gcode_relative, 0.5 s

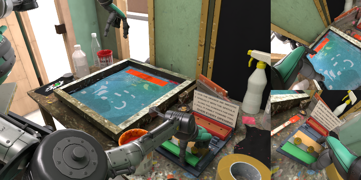R 569 -126 48, -2 0 -100, 89 46 -1, 84, tips 15 -1 125, 23 98 126, 6 98 125, -10 41 58, -21 40 53. L 462 386 328, -26 -8 -96, -92 -29 28, 89, tips 15 4 125, 23 -97 127, 6 -102 125, -10 -40 66, -21 -39 60. Base. Camera 277 -567 597, 22 83 -51, 95 -30 -7

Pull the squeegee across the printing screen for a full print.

T1 G91 G1 X-0.7 Y0.5 Z65.7 A0.0 B0.0 C0.0 S69.2
T1 M100 (ring) -1.0 0.7 -0.5
T1 M100 (little) -0.2 0.4 -1.0
T2 G91 G1 X8.5 Y-16.9 Z0.2 A0.0 B0.0 C0.0 S51.6
T2 M100 (thumb) 0.3 -11.4 0.0
T2 M100 (index) -0.2 15.6 0.0
T2 M100 (middle) -0.1 19.0 -0.2
